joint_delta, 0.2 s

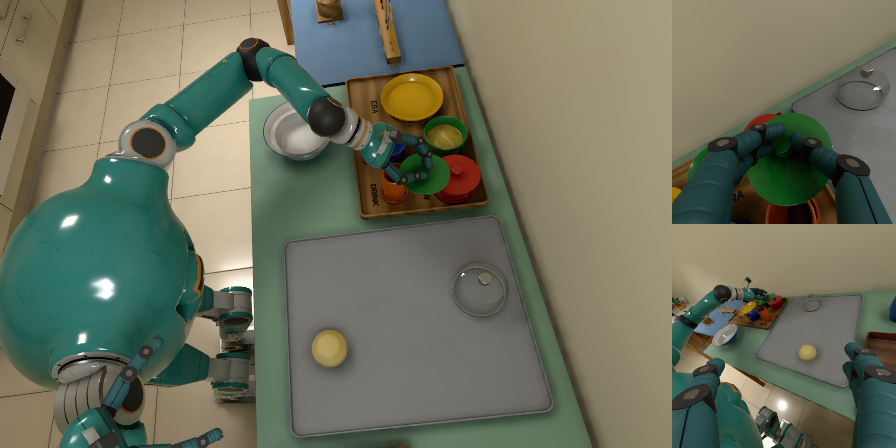R joints 41 81 84 144 -46 97 -31, 244 -250 1125, 65 58 -50, 49 -82 -30, 126, tips 0 -75 146, 12 74 147, -12 74 147. L joints 88 73 -44 116 -131 66 -57, 652 185 955, 79 -20 -57, -42 -86 -28, 10, tips 0 15 145, 12 -6 143, -12 -18 147. Torso joints 354. Base. Camera 516 -348 1761, -6 46 -88, 99 -6 -10

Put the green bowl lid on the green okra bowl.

L492515506446491499503490t500491497i500500500m500515495 B500500500
